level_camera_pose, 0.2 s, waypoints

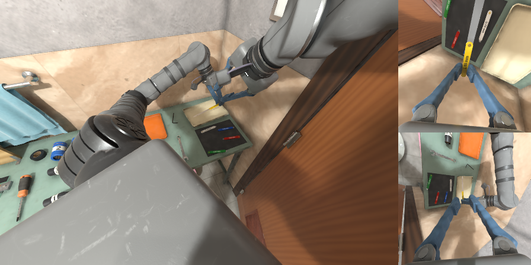R 74 246 355, -29 80 53, -58 -59 56, 24. L 110 456 565, 45 88 -16, -44 37 82, 13. Camera 638, 0 79 62, 100 0 0
R519562339471580553442441556024 L527614391545588484456537582013

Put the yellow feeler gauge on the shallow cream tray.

R519562339470580553442441556024 L529629404534594497454520587008
